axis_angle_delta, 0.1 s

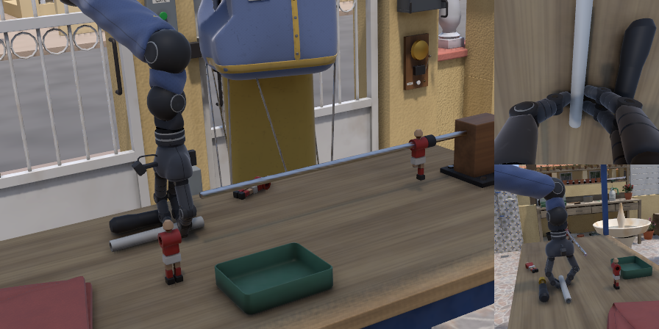R 915 -350 822, -1 -1 -100, -93 -36 1, 19, tips 0 -21 176, 15 21 178, -15 21 178. Camera 2247 -328 1378, -95 9 -31, 12 99 -7

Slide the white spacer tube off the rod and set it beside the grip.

position: -0.1 0.0 -0.2; rotation: -0.96 -0.09 0.28 0.1; gripper: 2.5; thumb: 0.0 -0.4 0.0; index: 0.0 0.3 0.0; middle: 0.0 0.3 0.0
